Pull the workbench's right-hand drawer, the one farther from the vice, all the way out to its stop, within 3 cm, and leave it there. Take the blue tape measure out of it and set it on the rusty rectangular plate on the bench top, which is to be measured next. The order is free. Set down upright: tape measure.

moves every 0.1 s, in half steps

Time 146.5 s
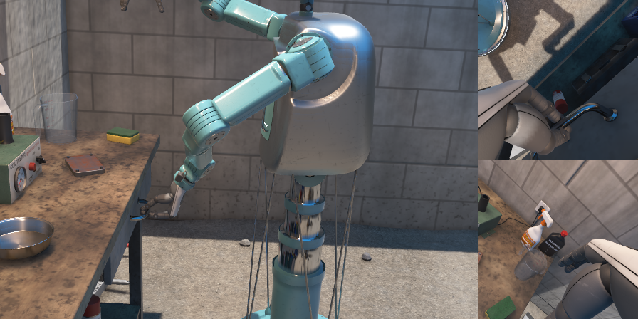C520 R428550732500600500400500502096t515488623i521606624m504606625e485548776 L442687654404529502471404500000t515456623i521450625m504455623e485604602

L616502497498500471500i497526485
L616502497497500463500
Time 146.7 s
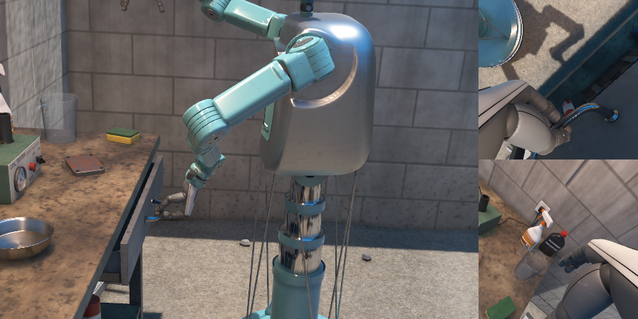C520 R428550732500600500400500502096t515488623i521606624m504606625e485549776 L452687653407538502462407501000t515456623i521450625m504455623e485603601

L621502496497500459500
L616500497498500457500
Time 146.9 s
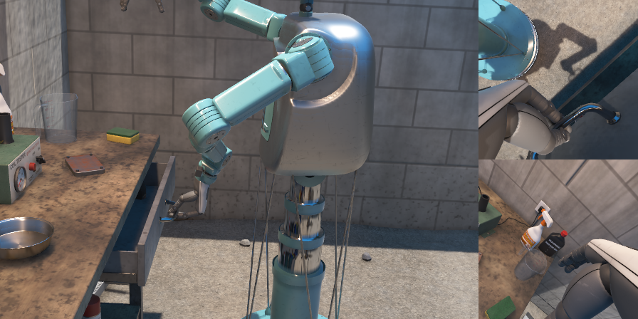C520 R428550732500600500400500502096t515488623i521606624m504606625e485549776 L463688653413550502450413501000t515456623i521450625m504455623e485602599

L612500497500500458500
L605500496500500458500
